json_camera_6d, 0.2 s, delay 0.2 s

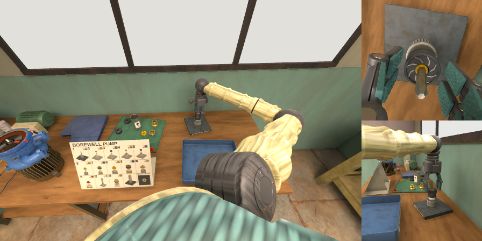R 133 -59 1040, 1 70 72, -10 -71 69, 61. Base. Head -55 45. Camera 848, -1 -69 -72
{"arm": {"position": [0.133, -0.059, 1.040], "rotation": [-0.995, 0.077, -0.067, -0.101, -0.714, 0.693], "gripper": 0.061}, "base": [0.000, 0.000, 0.000], "head": [-0.963, 0.792]}

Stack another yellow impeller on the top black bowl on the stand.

{"arm": {"position": [0.122, -0.107, 0.987], "rotation": [-0.995, 0.077, -0.067, -0.102, -0.714, 0.692], "gripper": 0.061}, "base": [0.000, 0.000, 0.000], "head": [-0.961, 0.792]}
